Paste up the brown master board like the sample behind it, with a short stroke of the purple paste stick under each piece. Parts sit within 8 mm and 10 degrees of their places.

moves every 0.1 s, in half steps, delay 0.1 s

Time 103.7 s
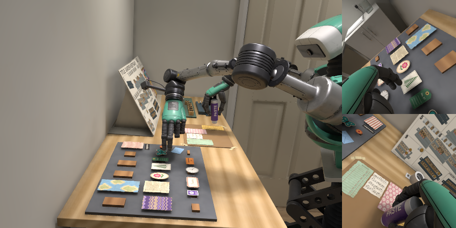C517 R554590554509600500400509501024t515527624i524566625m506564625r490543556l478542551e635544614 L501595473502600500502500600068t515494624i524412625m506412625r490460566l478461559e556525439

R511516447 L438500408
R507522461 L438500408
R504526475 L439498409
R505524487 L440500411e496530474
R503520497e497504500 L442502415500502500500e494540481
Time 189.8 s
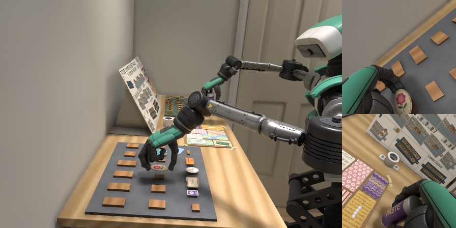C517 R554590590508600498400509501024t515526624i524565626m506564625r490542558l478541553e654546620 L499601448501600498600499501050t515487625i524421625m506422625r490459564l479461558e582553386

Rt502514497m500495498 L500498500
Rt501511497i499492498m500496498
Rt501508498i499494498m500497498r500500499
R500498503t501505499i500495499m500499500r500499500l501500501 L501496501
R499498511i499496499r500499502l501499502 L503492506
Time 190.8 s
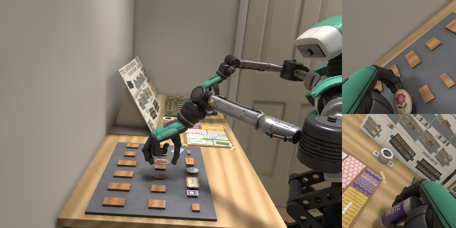C517 R553589598508600498400509503025t515525625i524566626m506564626r490542559l479541553e655546620 L501599454501600498600499501050t515487625i524421625m506422625r490459564l479461558e580553388

R496492590499524501500t500504499r500499502 L539496581e462500532
R496490593499526501500t500503499i500497499r500499503l500499502 L542500591e454502542
R494494589499526501500m500499500l501499502 L544500595500498500500
R495492578499520501500t501506499i499497499r500500502l501499502 L544498595
R495494566500514500500t501510498i499495499m500497499r500501500l501500500 L545500597
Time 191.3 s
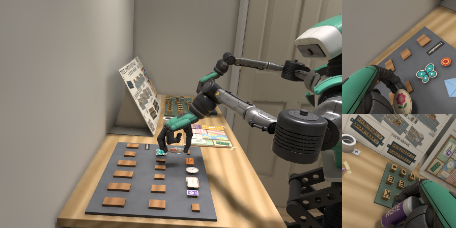C517 R551587623506600494404508526026t515524625i524565626m506564625r490541561l479540556e656546621 L513599479501600498600499502050t515487625i524421625m506422625r490459564l479461558e566554401

R498494554501508501500t502512497i499494498m500496498r500501497l500501498 L545498597500498500500e448502577
R498494542501504501500 L545498597e451498583
R497496532t501510498l500501498 L545500597e456500589
R498496521t501511498i499493499m500496499r500501497l500501498 L546500598e462504594
R499496511t501514497i498491498m500494498l500501498 L545498597500498500500e468502599
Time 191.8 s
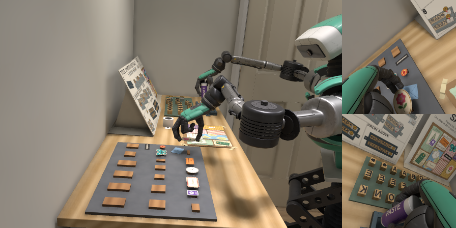C517 R551586635506600493405508531024t515526624i524566625m506564625r490542559l478541554e654547620 L524599502501600498600499503050t515487625i524421625m506422625r490459564l479461558e556554418

Rt501515496l500501498 L545500597e477502602
Rt501513497i499492498m500495498r500501498 L545498597501498501500e484500604
Rt501510498i499493498m500496499 L546500598e492500604
Rt501509498i499494498m500497499 L545500597e501502605
Rt501508498r499500500 L545498597e508486604
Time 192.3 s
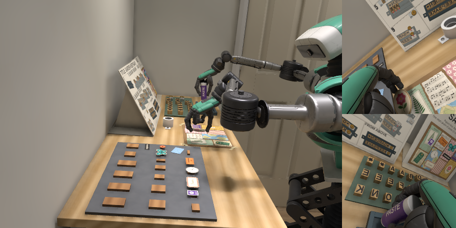C517 R551586636506600493405507531024t515526625i524565626m507564625r490543556l478542551e654546620 L537599532500600498600500504050t515487625i524421625m506422625r490459564l479461558e550554452

Rt501507499i499495499m500498500r500499501l501499501 L547500596500498500500e515476603
Rm500498499r500499502 L545500597e525468602
Rt501509498i499494499m500497499 L544500593e532470595
Rt501508498 L540504585503500500500e534484585
Rt501506499i499495499m500498500 L536508575
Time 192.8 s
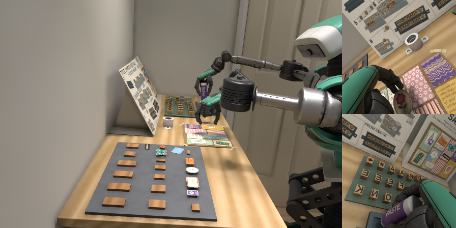C517 R551586636505600493405507531025t515525625i524565626m507564625r490542557l479541552e654546620 L548599555501600497600500506050t515487625i524421625m506422625r490459564l479461558e555548474

Ri499496499r500500501l500500501 L532512568
Rl500500502 L527516559
Rt501505499m500499499r500499502 L522524545
Rt501504499r500499502l500499502 L514528530
Ri500497499r500499502 L506528516
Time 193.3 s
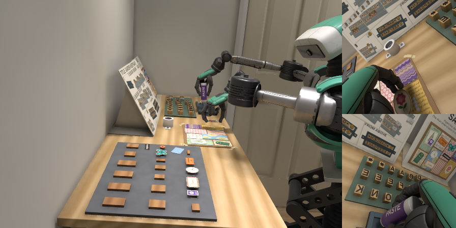C517 R551586636506600493405507531025t515525625i524565626m507564625r490542559l478541554e654547620 L556604573501600498600499506050t515487625i524421625m506422625r490459564l479461558e566552492

Rr500499502l501499502 L503526506
Rt501509498i499495498m500498499r500500501l501500501 L500520500
Rt501511498i499494499m500497499r500501499l500501499 L500510497
Rt501513497i499493498m500496498r500500497l500501498 L500504497
Rt501514497i499492498m500495498r500500497
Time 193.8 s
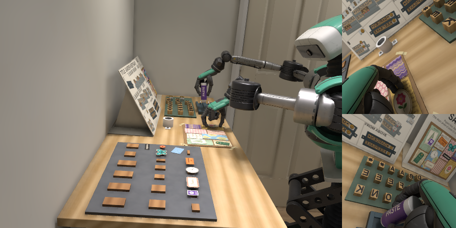C517 R551586636506600493405507531024t515526624i524566626m507564625r490542561l478540555e654547620 L557609575501600499600500506050t515487625i524421625m506422625r490459564l479461558e566554493

Rt501512497r499501497l500501498
Rl500501498
R500498500t501511498i499493498m499496499r500501498l500501498 Lt500499500m500501500
Rr500501498 L500496500t500501500m500501500
Rt501510498 Li500499500m500499500
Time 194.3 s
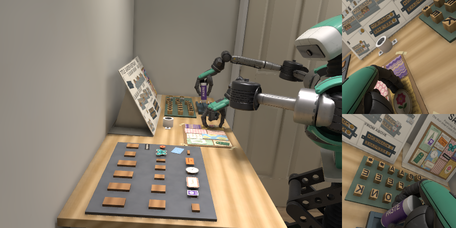C517 R551586636506600493405507531024t515526625i524565626m506564625r490542557l478542552e654547620 L557609575501600499600500506050t515487625i524421625m506421625r490459564l479461558e566554493

Ri499494498m500497499 L501496499t500502500i500498500m500498500
Rt501508498m500498499 L501492499t500502500i500497500m500497500
Rt501507499i499495499r500500501 L500486500t500504500i500496500m500495500
Rr500499502l501499501 L501476499i500496500r500500501l500500501
Rt501510498 L502464496m500497500
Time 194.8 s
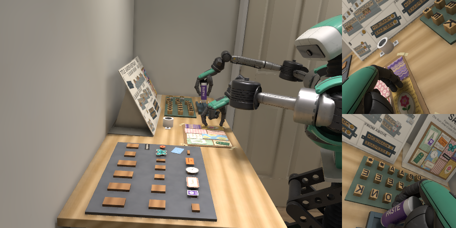C517 R551586636506600493405507531025t515525625i524565626m506564625r490543557l478542552e654547620 L557606574501600499600500506059t515491625i524417625m507417625r490459564l479461558e566553492

R502498496t501509498 L495458483
R501498489t501508498e500492500 L490458463r500500501l500500501
R500498479t501506499m500498500 L484464441e467472449
R500498465i499495499r500500501l500500501 L477472421e461464430
R501502453t501507499 L473482408e459476416
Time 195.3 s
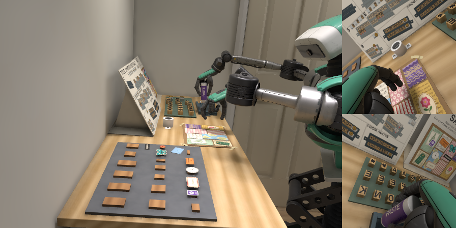C517 R550586632505600493405507531025t515525625i524565626m506564625r490542558l479541553e655545620 L553597563500600499600500506061t515492625i524415625m507416625r490459566l479461560e559546481

R500502441500498500500 L472490401499502499500e461484403
R499502428499494499500t500506499 L471494397e469470398
R500500414499492499500t500505499i499496499m500499499r500500501l501499501 L469498395497502500500e478474398
R499500404500490500500t500504499r500499502l501499502 L471500397e484488396
R499502398500488500500i499497499r500499503 L471500397499502499500e491498392
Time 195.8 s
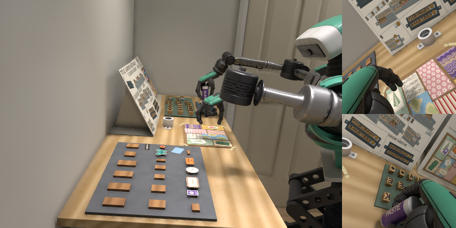C517 R550587612506600494404507526025t515525625i524565626m506564625r490541560l479540554e655545620 L546595536500600499600500504061t515492625i524415625m507416625r490459566l479461560e551541454

R499502395500486500500t501503499l500500502 L471500397499502499500e499500390
R499500395500486500500t501507499i499496499 L471500397499502499500e509502391
R499502395499486499500t501510498i499495499m500498500r500500499l500500499 L472500398497502500500e516506390
R499502395499486499500t501514497i499493498m500496499r500501497l500501498 L471498400499502501500e526508389
R501504397500486500500t501512497 L471500400500502500500e536512391
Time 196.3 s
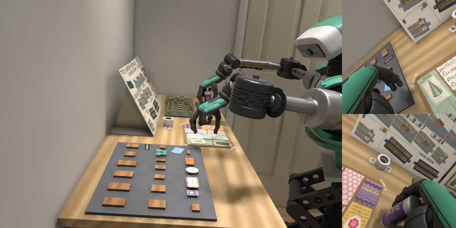C517 R550588584507600495401508514024t515526625i524566626m506564625r490541560l478540555e648544619 L538595508500600499600500502061t515492625i524415625m507416625r490459566l479461560e554542424

R499502398499486501500t501510498r500501497l501501498 L469500398499502499500
R500504402499486501500t501509498i499494498m500497499r500501497l500501498 L472500398499502499500
R500504408500488500500t501508499 L472500398500502500500
R501506418499492499500l500500499 L474502400
R499508425499494499500 L472502404
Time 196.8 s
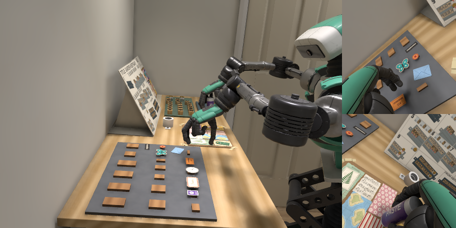C517 R550589560507600496400508503025t515525625i524565625m506564625r490542557l478542552e639543616 L531595483500600499600500500061t515492625i524415625m507416625r490459566l479461560e566546401

R500512435t501507498i499495499m500498499r500500501 L474504412499502499500
R501514445499498501500t501506498i499496499l501500501e470494482 L479506424
R499518457t501505499m500499500r500499502l501499502 L483508437
R500522470t501507499r500499502 L487512453
R499526482t501512498i499493499m500496499 L490516468
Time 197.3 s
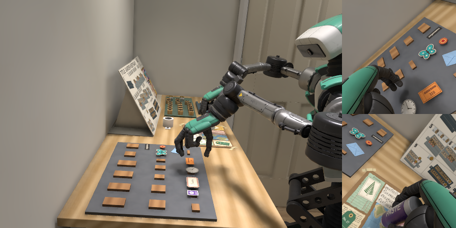C517 R549593545507600495400507501025t515525625i523566626m506564625r490542558l479541553e630542611 L525597462501600498600499499061t515492625i524415625m507416625r490459566l479461560e584550385

R500522492t501514497i499492498m500495498r499501499l500501499 L495516486
R500518497t501511497i499493498r499501498l500501498 L500512497
R501514501t501508498m500497498 L503506500
R501512501t501506499i500495499m500498499
R500510500t501507499
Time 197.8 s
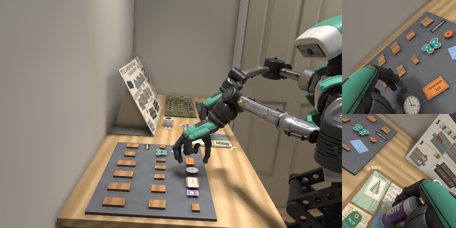C517 R549599544507600495400507501025t515525625i524565626m506564625r490542557l478541552e628545610 L524600460501600498600499499061t515492625i524415625m507416625r490459566l479461560e587552383

R500508500t501511498i499494499m500497500
R500504500m500497499
R500504500t501508498i499495498
Rt501506498m500498499
Rt501505499i499496499m500499500r500500501l500499501
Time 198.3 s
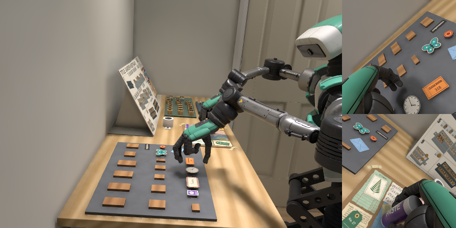C517 R549600544507600495400507501024t515525625i524565626m506564625r490542557l478541552e628545610 L524600460501600498600499499061t515492625i524415625m507416625r490459566l479461560e587552383

Rt501508498i499496499r500499502l500499502
Rt501513498i499493499m500496499
R497502500t502518495i499490497m500493497r500501500l501500500 L499502501t500495500i500505500m500505500
R490502501t502517496r500501498l501501498 L499508501
R484502501t502514497i499491498m500494498 L499516501i500505500m500505500
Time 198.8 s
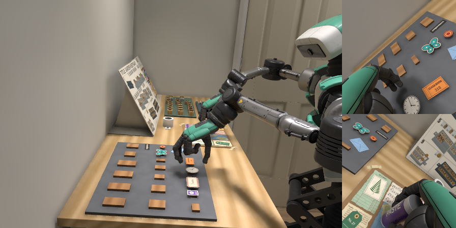C517 R549600544507600495400507501023t515526624i524565626m506564625r490542559l478540553e628545610 L524601460501600498600499499057t515490625i524418625m507418625r490459566l479461560e587552383

R480500499t501513497i498492498m500495498r500501498l500501498 L499526501t500500499i500501500m499500500
R480500499t501512497m500496498 L500532503t501492499i500504499m500504499r500500499l500500499
R482502501t501511498i498493498m500496499 L500530503500502500500t500499500i500501500m500501500r499500500l501500500
R486498502t501510498i499494498m500497499 L500522500t500494500i500503500m500503500l501500500
R493490501t501509498 L500514500t500501501i500499501m500499501r500500501l500500501
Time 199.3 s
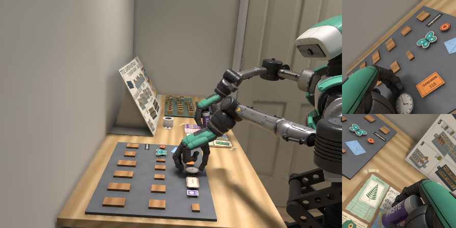C517 R544600544508600495400508501024t515525624i523565626m506564625r490543556l478542551e624545608 L524608460501600498600499498046t515484624i524422625m506422625r490460566l479461559e586552383

R498480504 L500508500t500501500
R501466510 Li500498500
R504462526t501510498 Lt500502500
R508466544t501511498
R509476554 Lt500502500i500498500
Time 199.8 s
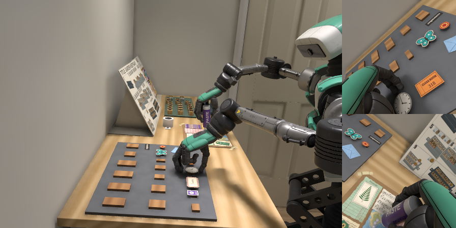C517 R544592549507600495400507501024t515525624i524565625m506564625r490543556l478542551e628543610 L524609460501600498600499498046t515483624i524423625m506422625r490460566l479461560e586552383

R509482551 Lt500503500i500498500
R507490540t501510498
R503494527
R502496514501500499500t501509499
Lt501503501i501498501
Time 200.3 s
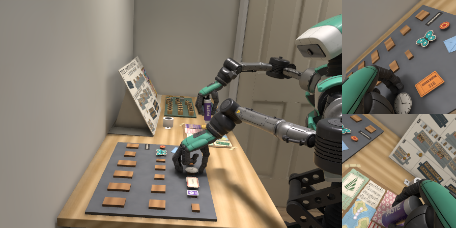C517 R546590558507600495400507501024t515526625i524565626m506564625r490543556l478542551e634543613 L524609460500600498600500498047t515484624i523422625m506422625r490460566l479461560e586552383

R499498501t501508498i499494499m500497499 Lt501504501
Rt501507498i499495499m500498499r500499501l500500501 Li501498500
R500500500t501505498i499496499m500499499r500499502l501499502
Rt501504499r500499503l501499503 L501504501t500496500i500505500m500505500
Rt501507499r500499503 L503502500i499505500
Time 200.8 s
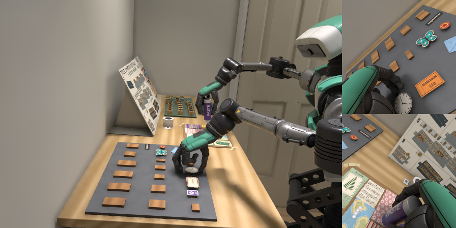C517 R546590559508600495400508501025t515525624i523565626m506564625r490542558l479541553e634543613 L523609460501600498600499498047t515484625i524422625m506422626r490460566l479461560e586552384

Rt502512498i499494499m500497499r500500501 L503500500t500495500i499505500m500505500
Rt502517496i499492498m500494498r500500499l500500499 Lt500495500i500506500m500505500
Rt502516496r500501498l500501498 L500500500t500495500
Rt501513497r500501497 Lt500495500
Rt501510498i499492498m500496499l500501498 Lt500498499i500500499m500501499r500500499l500500499
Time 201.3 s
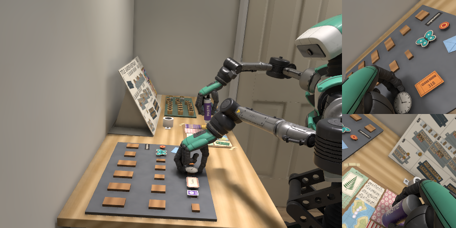C517 R546590559508600495400508501024t515526624i524566626m506564625r490542558l478541552e634543613 L524608460501600498600499498036t515480625i524429626m506429626r490460566l479461560e586552384

Rt501509498i499493498 L500500500
Rt501508498i499494498m500497499
Rt501507498m500498499 L500498500r500500499l501500499
Rt501506499i499495499r500500501l501499501
Rt501509498
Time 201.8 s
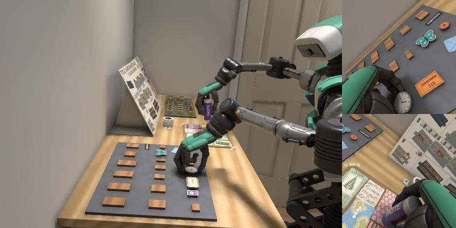C517 R546590559508600495400508501025t515525624i524565626m506564625r490543557l478542551e634543613 L524608460501600498600499498036t515480624i524428625m506429625r490460565l479461559e586552384

Rt501513497i499493498m500496499
Rt501514497i499492498r499500499l500501500
Rt501513497l500501499 L500496500
Rt501511497 L500494500
Rt501510498i499493498 L501490499
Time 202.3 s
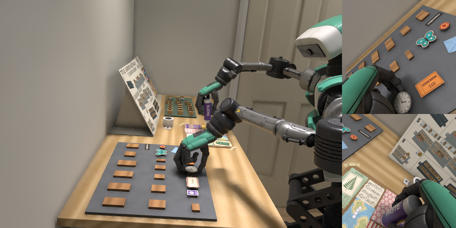C517 R546590559508600495400508501024t515526624i524565626m506564625r490543557l478542551e634543613 L524608460501600498600499498036t515480624i524428625m506429625r490460565l479461558e586552384

Rt501509498r500501499 L501484499
L500478500
L500474500
Ri499494499m500497499 L503476500
L501480499
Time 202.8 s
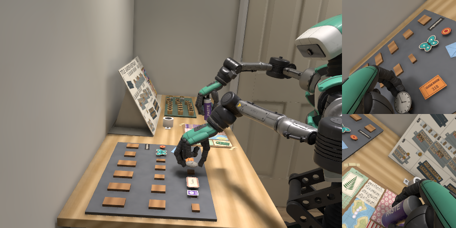C517 R546590559508600495400508501024t515525624i524565626m506564625r490543556l478542551e634543613 L524602460501600498600499498036t515480624i524428625m506429625r490460565l479461558e587552383

L500488500t500499500
Rt501509498i499494498
Rt501508499r500500501
Rt501507499i499495498m500498499r500499501l500499501
hold
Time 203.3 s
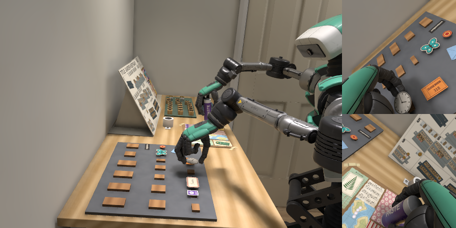C517 R546590559508600495400508501025t515525625i524565626m506564625r490543557l478542551e634543613 L524601460501600498600499498037t515480624i524428625m506429625r490460565l479461558e587552383

R500498503 L501496501
R501498510t501509498 L503492506
R505498520t502510498i499494499m500497499 L506490519
R506496530t502511498l501501500 L511492533
R505496544500502500500r500501499l501501499 L516494550
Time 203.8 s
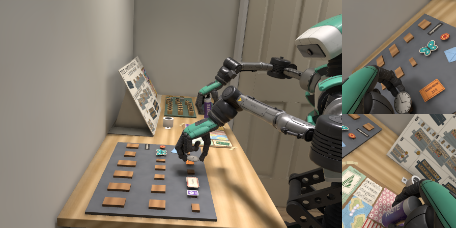C517 R547589563508600495400508501024t515525625i524565626m506564625r490542557l478541552e637544615 L525599464501600498600499498037t515480624i524428625m506429625r490460565l479461558e584551385

R507494558500506500500t501509498e535496514 L520496563
R509494570501508499500t500508498 L525496578e437484552
R512492581501510499500t500506498i499494498m500498499l500500501 L528496591
R513494588501512499500t500506499i499495499r500499502l500499502 L532498601
R513492591503512500500 L533500605
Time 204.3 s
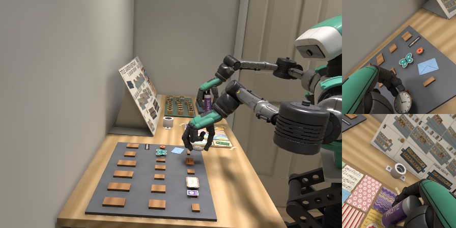C517 R549588580508600495401508507025t515525624i524565626m506564625r490543556l478542552e644544618 L531598483501600498600499498037t515480624i524428625m506429625r490460565l479461558e571548396

R512492587501510499500t502511498i499494498m500497499 L532500606
R511492577501510499500t502513497i499493498m500496499r500500499l501500499 L532498606501500501500e445484612
R510494567501508499500t501511498m500497499r500501498 L535500606e455484614
R509494557t501510498i499494498 L535498606e465490616
R506498548501502499500t501509498l500501499 L533504602e475500612
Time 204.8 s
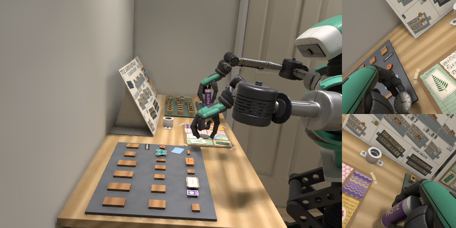C517 R552587602509600496402509516024t515525625i524565626m506564625r490543557l479541552e654545620 L541599515501600498600499498036t515480624i524428625m506429625r490460565l479461558e552545431

R504494537 L528504596e487500604
R503496527t501508498i499494499m500498499 L527506586e496500596
R503496519501500501500t501510498m500497499 L525510578
R504498510t501511498 L521518565
Ri499493498 L517522552
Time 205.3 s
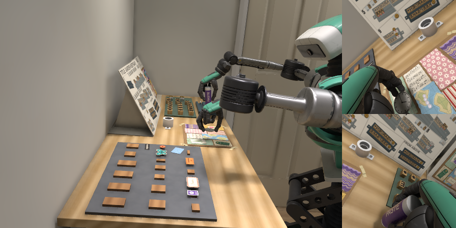C517 R553586609508600497402509516024t515526625i524565626m506564625r490543556l478542551e656545621 L547602537501600498600499498036t515480624i524428625m506429625r490460565l479461558e551546455

Rt501510498 L511528536
Rt501508498i499494498m500497499 L505530517
Rt501507499m500498500 L501528504
Rt501506499i499495499r500499501l500499501 L500520500
Rt501507499r500499502 L500512500
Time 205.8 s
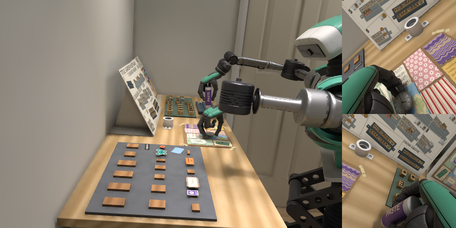C517 R553586609508600497402509516025t515525625i524565626m506564625r490543557l478542551e656545621 L549609542501600498600499498036t515480624i524428625m506429625r490460565l479461558e551550461

Rm500498499l501499502
Rt501506499i499496499m500499499
Rt501505499r500500501l501500502
Rt501504499i499497499r500499502
Rm500499500r500499503l500499502 L501498499t500499500
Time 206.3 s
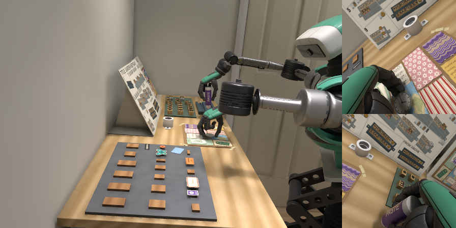C517 R553586609508600497402509516025t515525625i524565626m506564625r490542559l479541554e656545621 L549609543501600498600499498036t515480624i524429625m506429625r490460565l479461558e551550461

Rt500505499i500496499 Lt499500500m500501500
Rt501509498i500495499m500498499r500500501 L500496500t500501500i500499500m500499500
Rt501512497i499494498m500496498r500501498l500501498 L500494500t500502500i500498500m500498500
Rt501511498m500496499l501501498 L500490500t500503500i500497500m500497500
Ri499493498r500500497l501501498 L501486499t500504500i500496500m500494500
